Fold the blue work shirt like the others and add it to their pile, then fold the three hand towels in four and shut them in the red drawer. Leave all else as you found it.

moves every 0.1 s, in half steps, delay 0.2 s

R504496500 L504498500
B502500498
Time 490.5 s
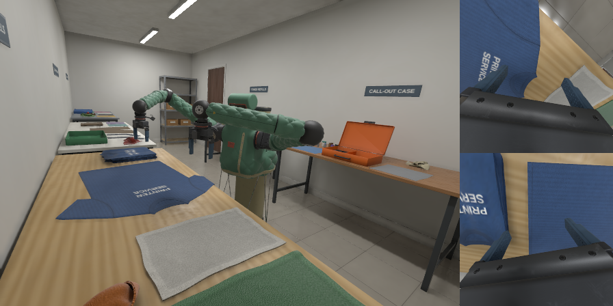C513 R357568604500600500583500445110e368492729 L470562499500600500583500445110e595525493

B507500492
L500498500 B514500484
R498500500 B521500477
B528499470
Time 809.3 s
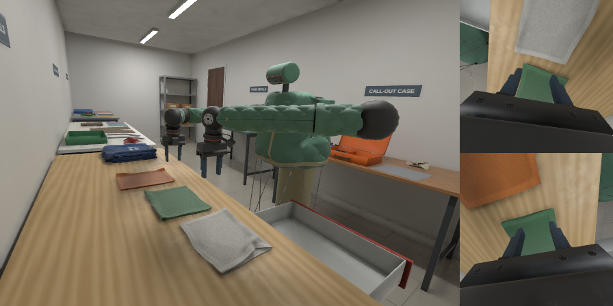C513 R434574513499600500587501549050e420526639 L488567446500600500423500436057e609502411

R463508531 L443514553500502500500e415500510
R461510532 L438514556e408502513
R461510532500498500503 L436514556500502500500e408506515
R461510532 L438516556500504500500e408506519
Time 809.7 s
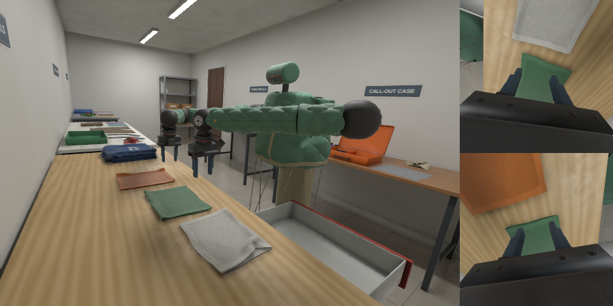C513 R428576517500600500587500550050e420527644 L479569453500600501423500437057e596502412

R461510532 L438516556e405510523
R461510532500498500500 L436516556498502502500e407512525
R459510532 L436516558e407510529
R459512532 L436516558500502502500e406512533
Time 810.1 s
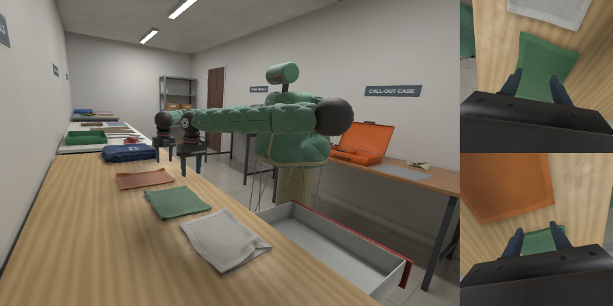C513 R418579524500600500586500551053e420528651 L464574466501600501421501438057e579502416

R459512532500498500500 L436516556e408516535
R459510534500498500503 L434516558500504500500e410514538
R461512532 L434516558
R459510532 L436516556
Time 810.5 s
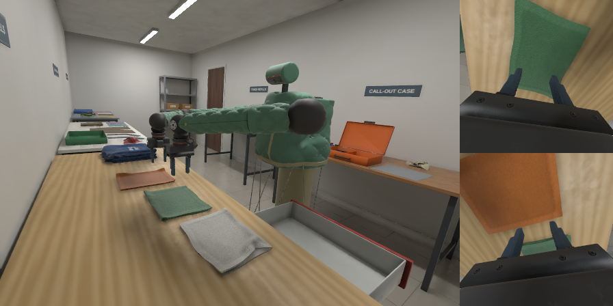C513 R409582531500600500586500552053e420528657 L450578478500600500420500439057e562503421

R459510532500498502500 L436516556500502502500
R461510530 L439516554e421520547
R461510530500498500500e501506510 L439516554500502500503e419516551
R459510532e501504508 L436516556500504500500e416522556
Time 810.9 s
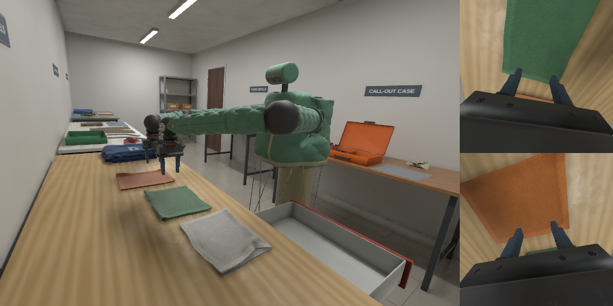C513 R400585538500600500585500553056e420530663 L435582490500600500419500441057e545506430

R459508530500498500503e501506506 L436516556e420526557
R461512530e501512506 L436518556500502502500e422528559
R461512530e502510504 L437516552500502502500e428526561
R463512529500498502500 L439518552e427530565
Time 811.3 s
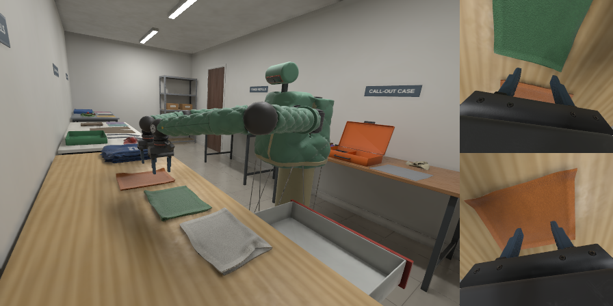C513 R391588544500600500584500554056e421530667 L421586502501600500418501443060e530508440

R463514527 L441520551500502502500e431530568
R468522523 L449528545
R476536520 L458538536
R483542512e503520490 L472544523500502502500
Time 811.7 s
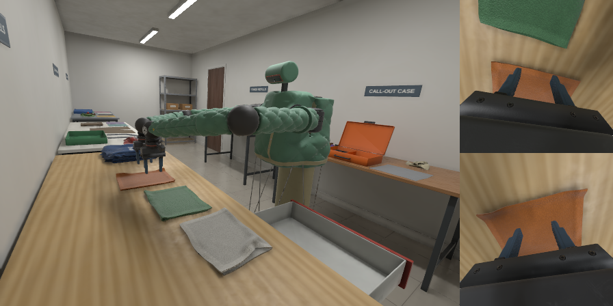C513 R382591550500600500584500555059e421530671 L408591513500600500417500444060e517511452

R491558507500500500500e503524486 L487560515
R498558504 L495560506
R502550502 L500552502
R502534500 L502534498500500500500
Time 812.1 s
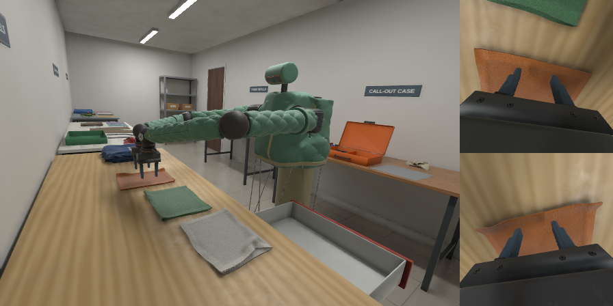C513 R378602554500600500583500555059e422534672 L401601519500600500417500445060e510517459

R502520498 L502520500
L502506500
L504504500
hold
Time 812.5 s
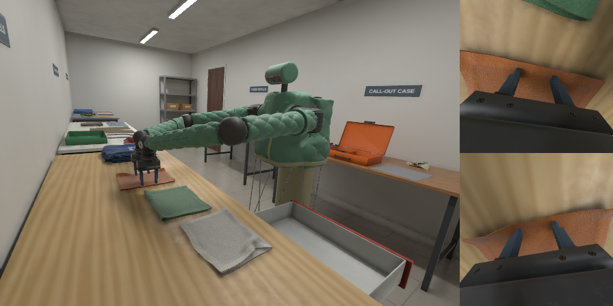C513 R377610554500600500584500555059e423538672 L400610519500600500417500445060e509523461

hold
R504502500500500500490 L504504500500500500490
R504502500500500500490 L504504500500500500490
hold
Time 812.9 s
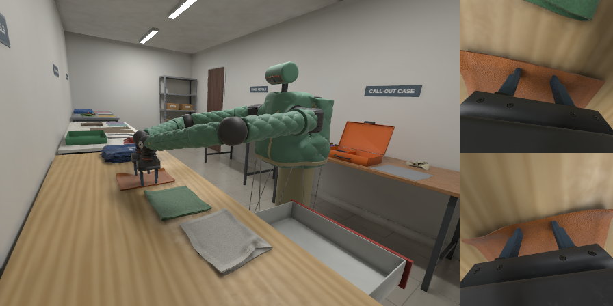C513 R377610554500600500583500555059e423538672 L400610519500600500417500445060e509523461

hold
R502502498500500500493 L502504500500500500492
hold
hold
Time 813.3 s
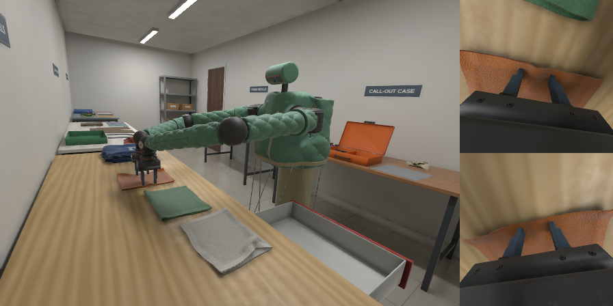C513 R377610554500600500583500555050e423538672 L400610519500600500417500445050e509523461

hold
R504502500500500500490 L504504500500500500492
R504502500500500500490
R502502500500500500493 L504504500500500500490
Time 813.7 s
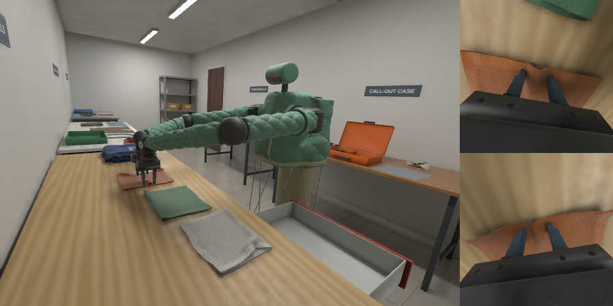C513 R377610554500600499583500555043e423538672 L400610519500600499417500445043e509523461

L504504498500500500490
R504502500502500500490 L504504498500500500492
R504502500502500500490
L504504500
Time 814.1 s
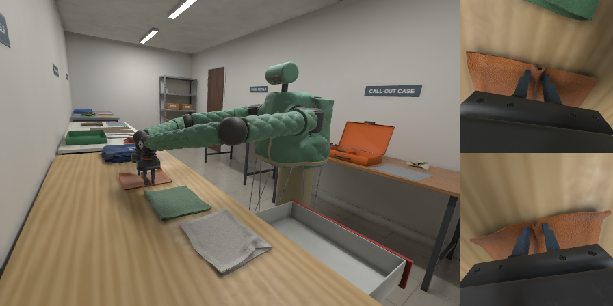C513 R377610554500600499583501555027e423538672 L400610519500600499417500445026e509523461

R502502500500500500491 L504504500502500500490
R502502500500500500491 L504504500502500500490
R502502500500500500494 L504504500500500500494
R502502500500500500494 L504504500500500500494
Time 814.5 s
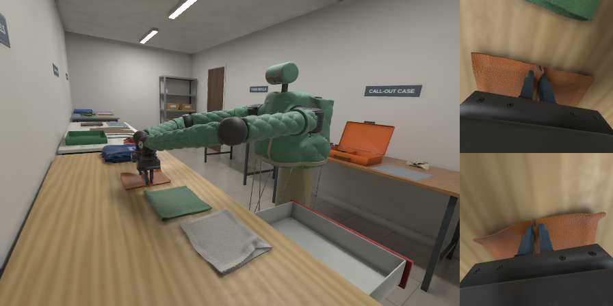C513 R377610554500600500583500555012e423538672 L400610519500600500417500445012e509523461

R502502500500500500494 L504504498500500500495
R504502500500500500495 L504504498500500500495
R504502500500500500495
R502502500502500500495
